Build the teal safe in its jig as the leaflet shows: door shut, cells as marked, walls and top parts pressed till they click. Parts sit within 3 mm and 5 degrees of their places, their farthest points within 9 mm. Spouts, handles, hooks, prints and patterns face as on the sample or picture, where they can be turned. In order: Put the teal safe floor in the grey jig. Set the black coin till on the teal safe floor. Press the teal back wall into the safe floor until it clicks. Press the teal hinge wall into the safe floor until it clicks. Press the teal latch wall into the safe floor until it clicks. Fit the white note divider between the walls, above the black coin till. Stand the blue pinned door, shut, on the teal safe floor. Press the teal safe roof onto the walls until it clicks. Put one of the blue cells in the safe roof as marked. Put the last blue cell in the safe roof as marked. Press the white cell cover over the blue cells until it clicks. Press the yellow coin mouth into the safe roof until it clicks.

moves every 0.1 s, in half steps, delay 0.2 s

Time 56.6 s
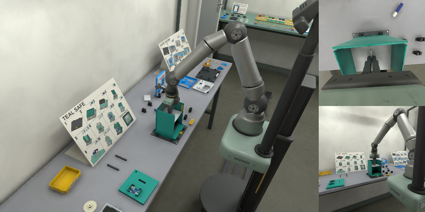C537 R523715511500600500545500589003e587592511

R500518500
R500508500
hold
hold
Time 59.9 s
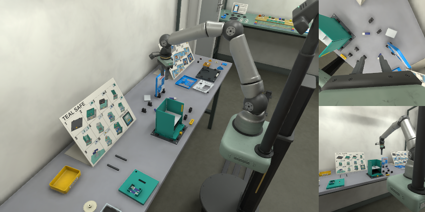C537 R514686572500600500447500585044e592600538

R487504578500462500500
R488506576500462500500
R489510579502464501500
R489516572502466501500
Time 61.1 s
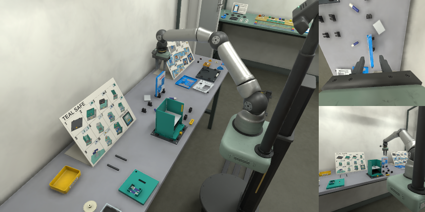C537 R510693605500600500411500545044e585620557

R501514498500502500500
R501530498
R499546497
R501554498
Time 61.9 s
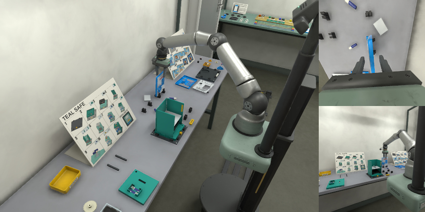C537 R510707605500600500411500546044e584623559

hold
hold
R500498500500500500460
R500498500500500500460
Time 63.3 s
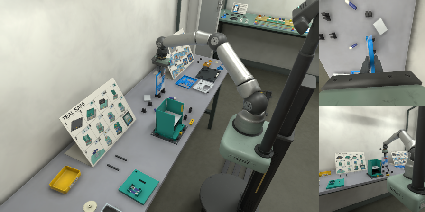C537 R510701604500600500411500546013e585621557

R549466451
R564474432
R572482423
R572488420
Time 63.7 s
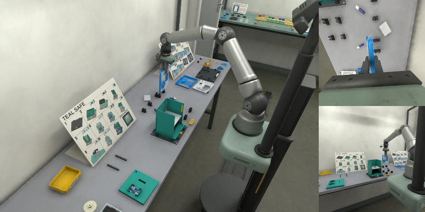C537 R520694594500600501411499546013e595608551

R570492416
R568492415
R566494414
R563496412498498499500
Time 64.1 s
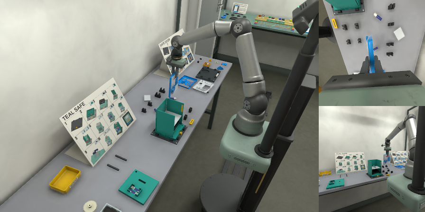C537 R535692576499600501411499546013e608594537

R560496410
R558496409
R555498407
R550500403
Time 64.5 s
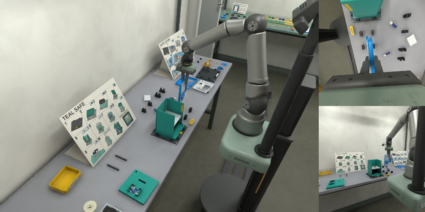C537 R549691555500600501411499545013e616585518

R542500401
R534500398
R521502396
R507504395
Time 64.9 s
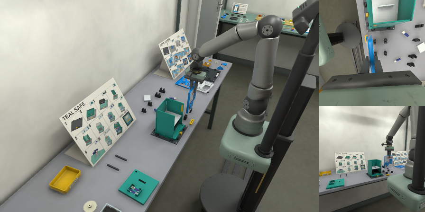C537 R558691533500600501411500546013e623581495

R483506398
R459510406
R432516429
R416520449e433508623
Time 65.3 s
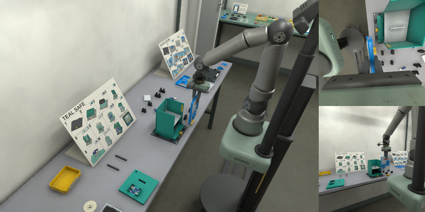C537 R555693511500600501411500546013e624581488

R423530471e425520625
R444536487
R471530493
R491518499
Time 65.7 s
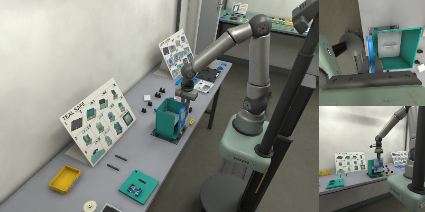C537 R540699503500600500411500545013e610584512

R502508501
hold
hold
hold
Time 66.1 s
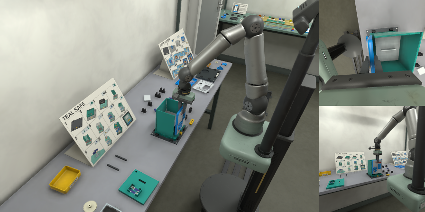C537 R538702503500600500411500545013e607585514

R494504501
R491508503
R493512503
R499512502
R500508500
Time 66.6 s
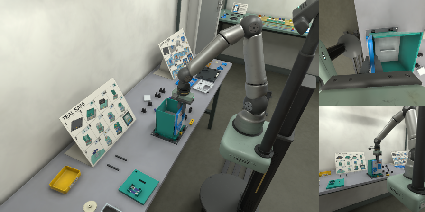C537 R537703504500600500411500546013e605586516

hold
hold
hold
R500504500
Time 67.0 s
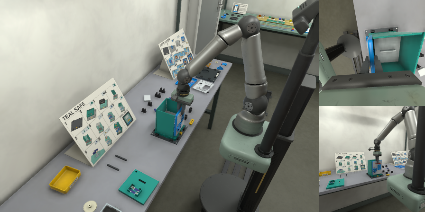C537 R537704504500600500411500545013e605587516

R500510500
R500510500
R500506500
hold
R500502500
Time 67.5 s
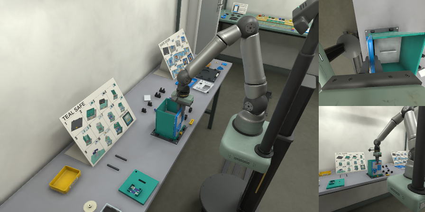C537 R537706504500600500411500546013e603587517

hold
hold
R500502500500500500515
hold
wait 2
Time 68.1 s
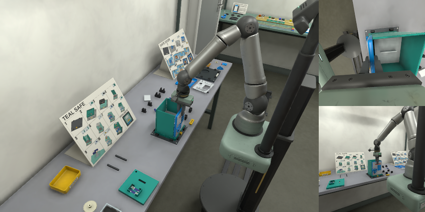C537 R537707504500600500411500546028e603587517

R500496500
R500490500
R500476500
R500456500
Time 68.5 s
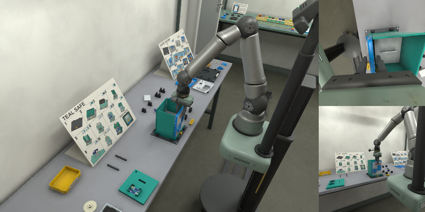C537 R537706504500600500411500546028e604587517

R495446489
R484448473
R471462450500500500540
R460482426500502500540
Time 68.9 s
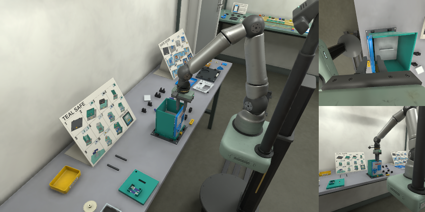C537 R536696502500600500411500546028e609584511

R452500413500502500536
R448512408
R449518406500502500500
R449522406
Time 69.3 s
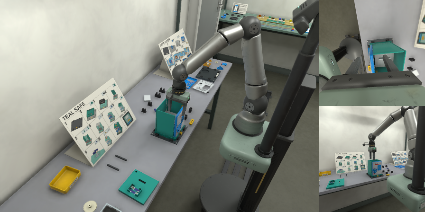C537 R527693486500600500411500546078e597588512

R450524409
R449526411499502502500
R451528410
R451528410500502500500e423550464
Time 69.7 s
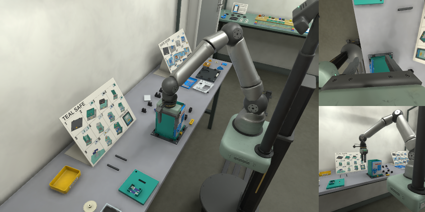C537 R515698465500600501412500547078e579597508

R451530410
R450532412
R451532410499502502500
R450534412
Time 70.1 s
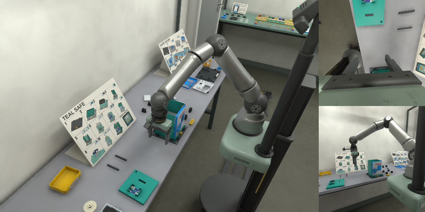C537 R504705445501600501413500549078e562609498

R452536413
R452538413
R454542414499502502500
R454548417
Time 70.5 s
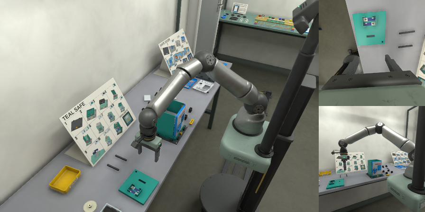C537 R493713426501600501413500549078e551623483

R460550430
R469552449
R482542469
R492526487
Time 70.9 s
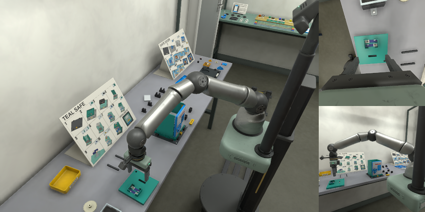C537 R483724409501600500414500550078e545640468

R498510499
hold
R500500500500502500500
R500500500
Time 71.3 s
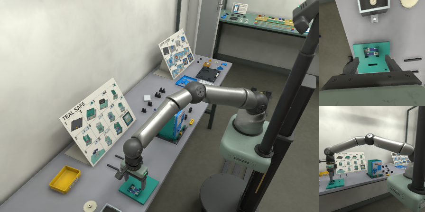C537 R482729406500600500414500550078e544643466

hold
R500502500
R500506500
R500516500
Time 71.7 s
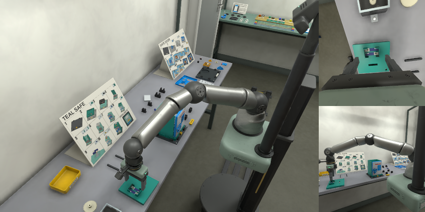C537 R482729406500600500414500551078e544644466

R501530503
R501538503e491522506
R500540500
R500534500
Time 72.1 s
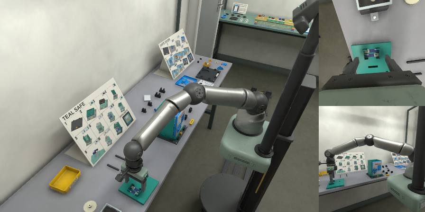C537 R482735407500600500414500551078e543647466

R500520500
R499510502
hold
hold
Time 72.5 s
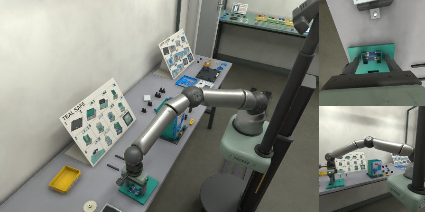C537 R482740407500600500414500551078e542650466

R500498500500500500460
R500498500500500500460
R500500500500500500460
R500500500500500500490
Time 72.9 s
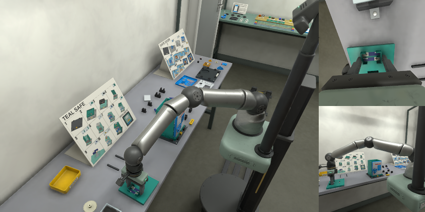C537 R482740407500600500414500551057e542650466

R500500500500500500490
R500500500500500500490
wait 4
R500494500
R500484500500502500500
R502462504
R504440512500504500500
